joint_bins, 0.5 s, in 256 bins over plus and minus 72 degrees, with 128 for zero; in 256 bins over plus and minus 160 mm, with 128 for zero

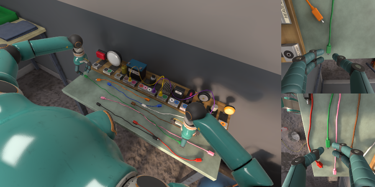R joints 48 68 -46 120 -110 95 -124, 374 -289 46, -1 -10 -100, 100 3 -1, 20, tips 0 -19 145, 12 18 147, -12 18 146. L joints 52 73 -47 87 -104 84 -162, 478 445 45, 2 9 -100, -99 12 -1, 21, tips 0 20 146, 12 -18 147, -12 -18 146. Torso joints 475. Base. Camera 12 -221 729, 57 29 -77, 50 -86 5

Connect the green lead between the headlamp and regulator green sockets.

125 124 124 125 122 125 131 40 128 128 128 128 128 128 128 128 128 125 125 125 129 124 124 129 42 128 128 128 128 128 128 128 128 128 128 128 128 128
